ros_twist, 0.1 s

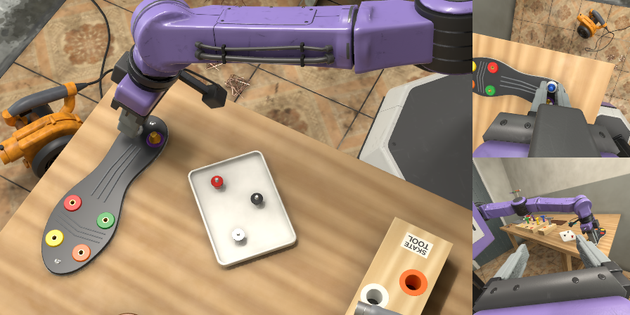R 459 -229 976, 15 99 -7, 99 -15 0, 94. L 716 7 794, 31 -12 -94, -72 -67 -15, 20. Camera 757 623 1738, -14 -47 -87, -94 35 -3

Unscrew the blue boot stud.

right_twist: {linear: {x: 0.000, y: 0.000, z: 0.000}, angular: {x: 0.00, y: 0.00, z: 0.00}}
right_gripper: {position: 0.094}
left_twist: {linear: {x: 0.000, y: 0.000, z: 0.000}, angular: {x: 0.63, y: -0.25, z: -1.97}}
left_gripper: {position: 0.020}
